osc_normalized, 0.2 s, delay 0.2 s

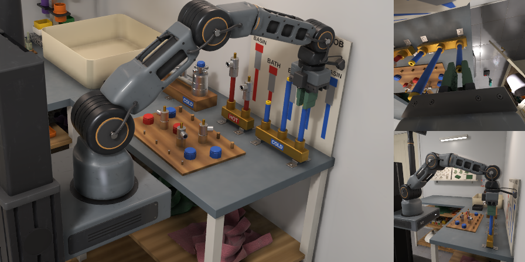R 634 -85 949, 1 1 -100, 1 -100 -1, 13. Base. Camera -546 -1057 1667, 56 67 -48, 79 -62 5

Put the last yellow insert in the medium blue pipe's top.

[0.000, 0.000, 0.000, 0.000, 0.000, 0.000, 0.46, 0.000, 0.000, 0.000]
